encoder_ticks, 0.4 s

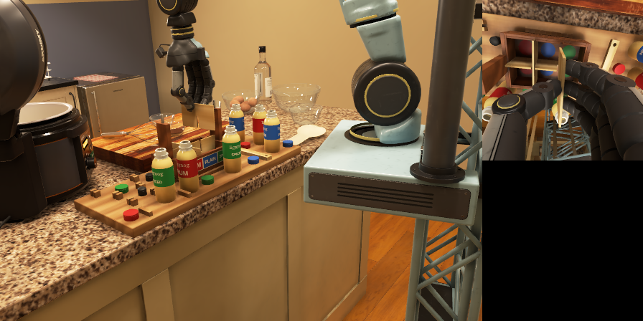R joints -13 12 -18 119 -1 50 98, 576 -49 213, -2 -7 -100, -21 -97 8, 0, tips 0 -12 176, 30 9 178, 0 9 177, -30 8 178. Torso joints 551. Camera -44 982 470, 40 -85 -34, -91 -40 -5
1903,2187,1847,3400,2038,2621,3165,0,0,-12,176,30,9,178,0,9,177,-30,8,178,551

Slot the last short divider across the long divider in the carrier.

1902,2207,1845,3418,2042,2580,3187,0,0,19,157,30,-9,169,0,-5,170,-30,-11,169,551
